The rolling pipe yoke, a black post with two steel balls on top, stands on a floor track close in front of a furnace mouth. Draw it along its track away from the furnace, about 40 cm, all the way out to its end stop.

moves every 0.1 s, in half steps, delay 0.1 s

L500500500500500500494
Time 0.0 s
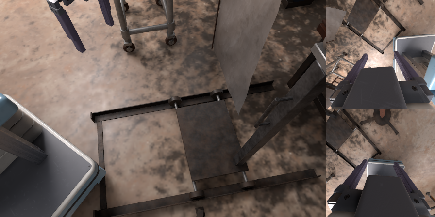C563 R445612237500600500443500418080e388503230 L460592341500600500443500418080e407488309

L512510497504500496500
L533528495511502491494
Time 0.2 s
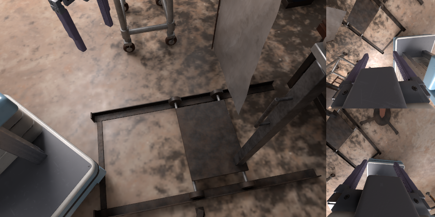C563 R445612237500600500443500418080e388503230 L460592341500600500443500418074e407488309

L561552492518502482500
L588572489521500474494
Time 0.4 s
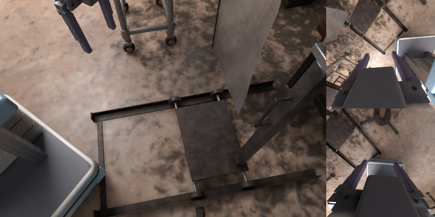C563 R445612237500600500443500418080e388503230 L463594340503600504442505418068e408488309

L604584484519498466500
L615588479514496461494
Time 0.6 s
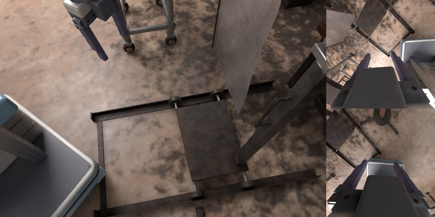C563 R445612237500600500443500418080e388503230 L471601340510599510443514419062e412489310

L617586475506494456500
L619584474499494454494
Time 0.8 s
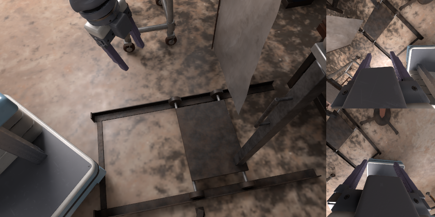C563 R445612237500600500443500418080e388503230 L481608338521597514446524419056e419492311

L609578477492492455500
L595566479488492461500
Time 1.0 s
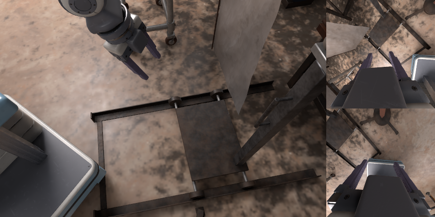C563 R445612237500600500443500418080e388503230 L491616336534593514452530418050e427495312

L582556480485492466500
L583554478481494466500
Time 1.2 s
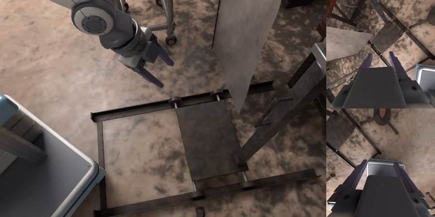C563 R445612237500600500443500418080e388503230 L499621334543589513457533416050e435500314

L587558476477494464500
L591558477474492461500
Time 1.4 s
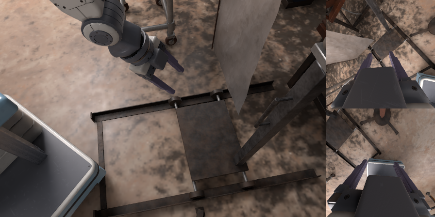C563 R445612237500600500443500418080e388503230 L506626332552585509462532413050e441504316

L591556477470492461500
L591552477470494461500
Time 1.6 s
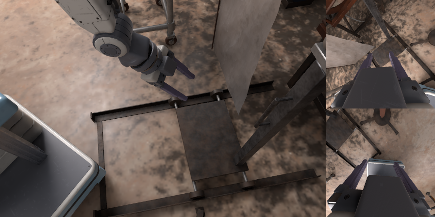C563 R445612237500600500443500418080e388503230 L514631330561579503467529410050e447511318

L589548477468496463500
L587544476468496463500
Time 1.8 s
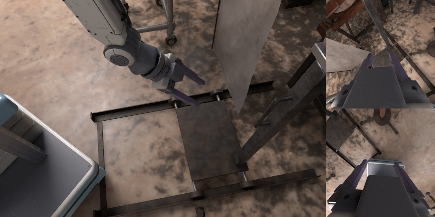C563 R445612237500600500443500418080e388503230 L521636328569572498472524407050e453518321

L585542478468498463500
L582540480468500463500
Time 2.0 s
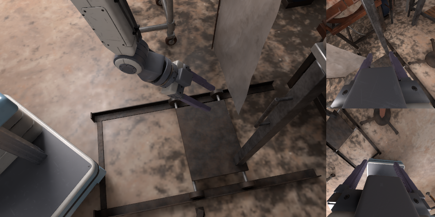C563 R445612237500600500443500418080e388503230 L529639326577564492475517405050e458527323

L580536480470502463500
L572530481472502463500
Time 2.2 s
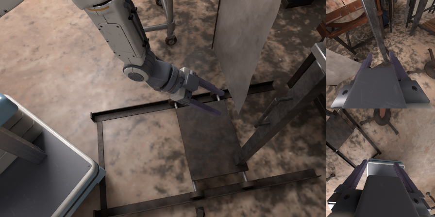C563 R445612237500600500443500418080e388503230 L536643324583554486476511403050e462536325

L564524482475504465500
L552520485481504472500
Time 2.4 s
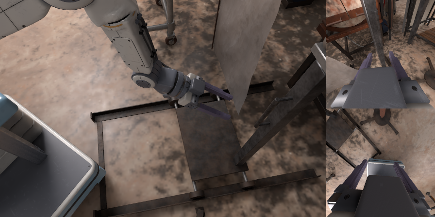C563 R445612237500600500443500418080e388503230 L542646322588543481477505403050e466545327

L541514490484504476500
L527508493
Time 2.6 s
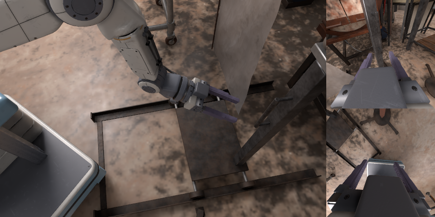C563 R445612237500600500443500418080e388503230 L547647321591535478476502403050e467554327

L512504497495502491500
hold
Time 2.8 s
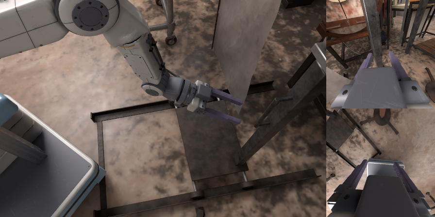C563 R445612237500600500443500418080e388503230 L549648320592530476475500403050e468559328

hold
hold
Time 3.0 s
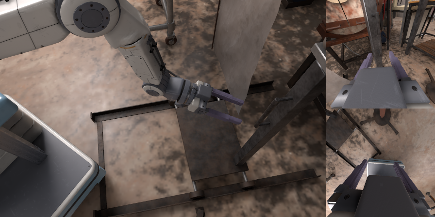C563 R445612237500600500443500418080e388503230 L549648320593529475474500403050e468560328

L521504494
L541510488502500500500
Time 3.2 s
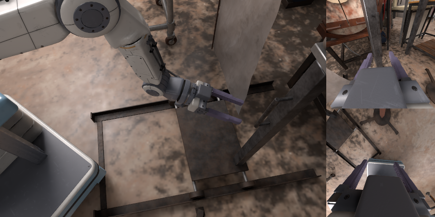C563 R445612237500600500443500418080e388503230 L549648320593529475474500403050e468560328

L566518480
L575520477
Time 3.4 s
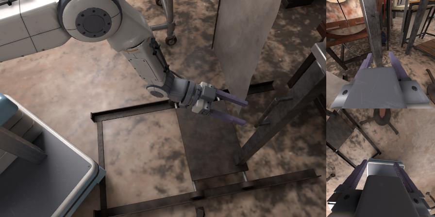C563 R445612237500600500443500418080e388503230 L553649319593529475474500403050e469562327

L572518479
L562516482
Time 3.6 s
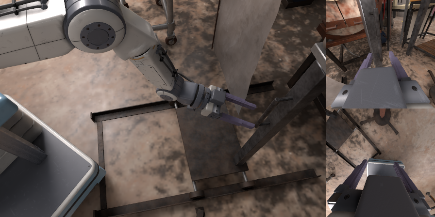C563 R445612237500600500443500418080e388503230 L560651317593529475474500403050e470565324

L547512489
L533510491
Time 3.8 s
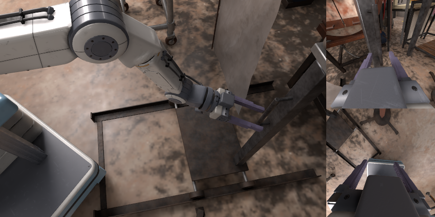C563 R445612237500600500443500418080e388503230 L565652316593529475474500403050e471569322

L519504494
hold
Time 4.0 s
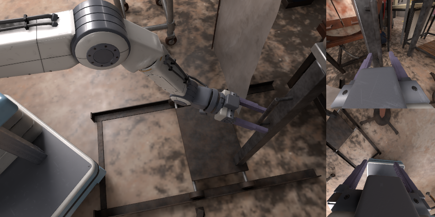C563 R445612237500600500443500418080e388503230 L568653315592529475474500403050e471572321

hold
L500500500500500502460
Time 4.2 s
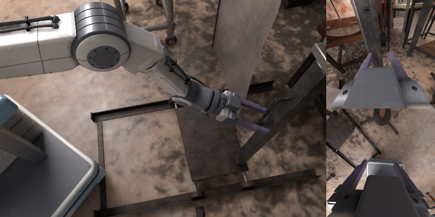C563 R445612237500600500443500418080e388503230 L569653315593529476474500403050e471573320

L498500500500500500460
L500498500500500500467
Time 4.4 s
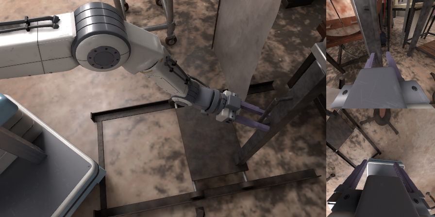C563 R445612237500600500443500418080e388503230 L569653315592529476474500403017e471573320

hold
L496500498
